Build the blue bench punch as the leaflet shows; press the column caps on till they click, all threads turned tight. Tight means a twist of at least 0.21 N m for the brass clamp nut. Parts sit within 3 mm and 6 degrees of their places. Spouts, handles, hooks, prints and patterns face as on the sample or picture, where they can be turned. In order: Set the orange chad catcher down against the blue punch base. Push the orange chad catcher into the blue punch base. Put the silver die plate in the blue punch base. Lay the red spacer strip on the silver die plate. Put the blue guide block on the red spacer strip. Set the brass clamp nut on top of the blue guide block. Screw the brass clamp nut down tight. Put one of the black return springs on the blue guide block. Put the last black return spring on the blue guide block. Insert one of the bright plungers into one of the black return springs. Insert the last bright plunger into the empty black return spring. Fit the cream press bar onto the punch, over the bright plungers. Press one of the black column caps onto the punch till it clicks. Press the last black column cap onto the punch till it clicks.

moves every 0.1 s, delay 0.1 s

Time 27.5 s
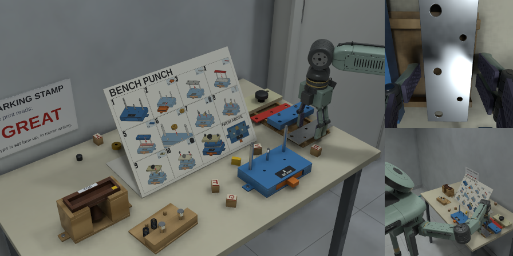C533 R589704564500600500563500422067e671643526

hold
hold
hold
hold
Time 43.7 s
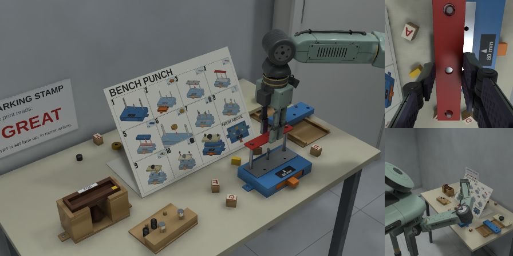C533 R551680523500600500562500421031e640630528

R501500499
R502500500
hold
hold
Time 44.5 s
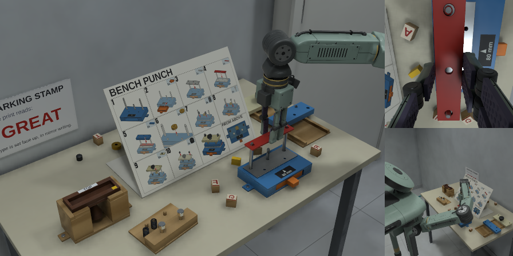C533 R551680522500600500562500421031e640630528

hold
R501506500
R500513500e502503501
R500520500e502506502
R500524500e502509503
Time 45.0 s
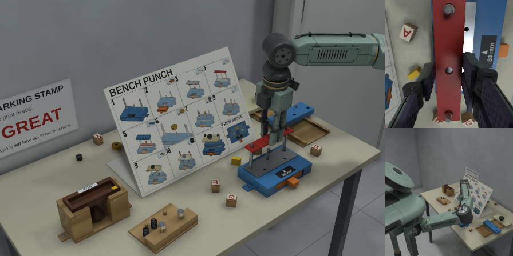C533 R551683522500600500562500421031e641631528

R501527500e502513504
R500526500e502512504
R500521500e501510503
R500516500e501507502
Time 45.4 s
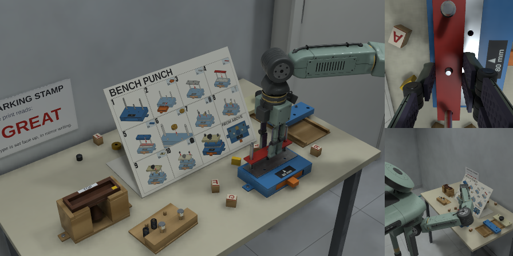C533 R551693523500600500562500421031e641635530

R500510500
R500506500
hold
R500501500500500500513
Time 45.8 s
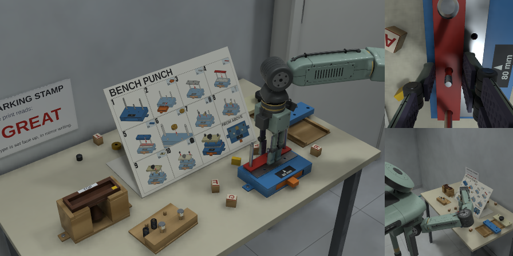C533 R551698523500600500562500421031e641637530

hold
hold
hold
hold
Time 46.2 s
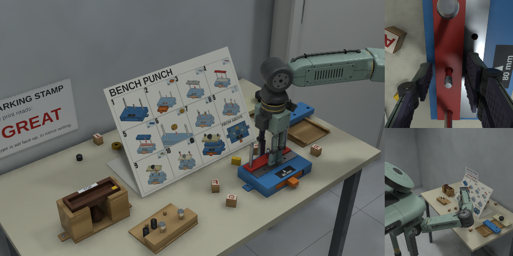C533 R551698523500600500562500421043e641638530

hold
R500494500
R502487501500500500522
R511485508
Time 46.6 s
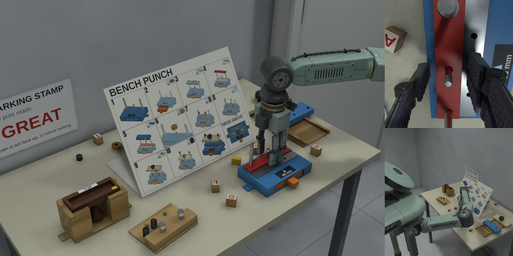C533 R551697522500600500562500421045e641637530

R522487517e523495498
R532491526e533496497
R536493532e537498496
R534494538e531503497
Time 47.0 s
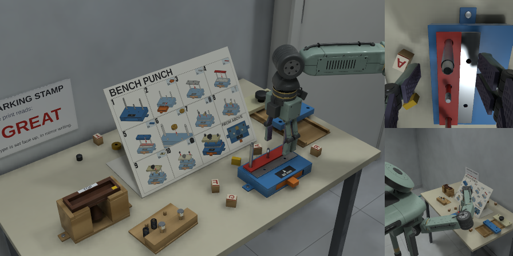C533 R561692530500600500562500421066e649635529

R528494542e523503497
R522494547e514503498
R517495549e505504500
R513495551e499503501
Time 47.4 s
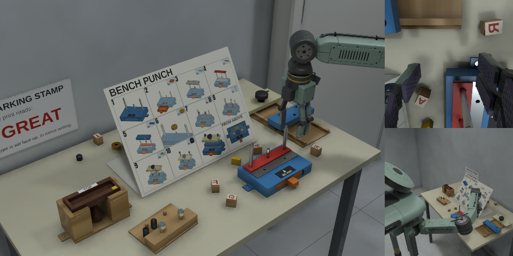C533 R572689548500600500562500421066e659636528

R510495552e493502502
R508494551e487501503
R506494549e484501503
R505495546e482501503
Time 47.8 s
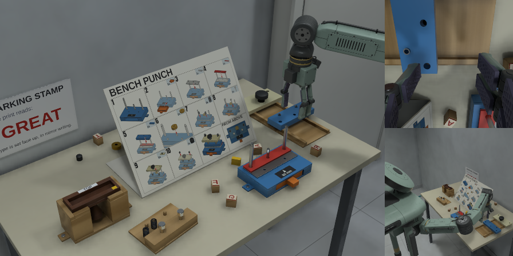C533 R576687569500600499562499421066e657638529

R505497540e482502503
R503501528
R501505514
R499505505
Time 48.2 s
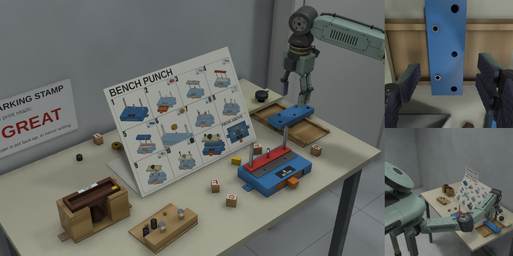C533 R578686583500600499562499421066e650639530

hold
hold
R500500500
R500501500
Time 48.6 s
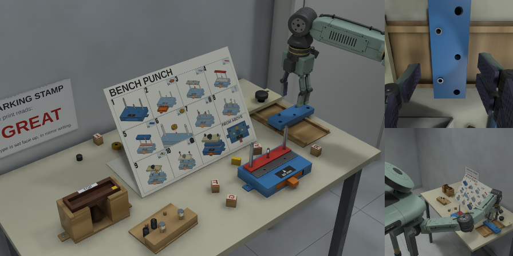C533 R578687584500600500562500421066e650639530

R500506500
R500512499500499500500
R501518499
R500522499
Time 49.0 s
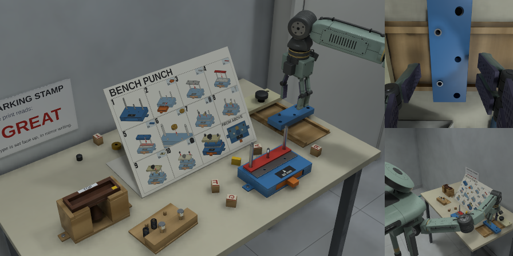C533 R578690583500600500562500422066e650641531

R500520499
R500516500e502505501
R501512500e503503500
R500511500e502503500
